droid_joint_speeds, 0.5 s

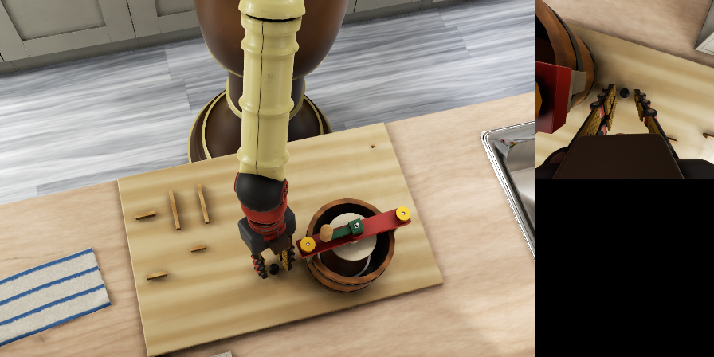R joints -8 33 38 75 16 26 -50, 686 126 971, 14 14 -98, 69 -72 0, 36. Torso joints 410. Base. Camera 1034 135 2141, -41 -4 -91, -18 98 4

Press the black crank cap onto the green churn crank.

[0.00, 0.02, 0.01, -0.01, 0.00, -0.02, 0.00, 1.00, 0.000, 0.000, 0.000, 0.000]
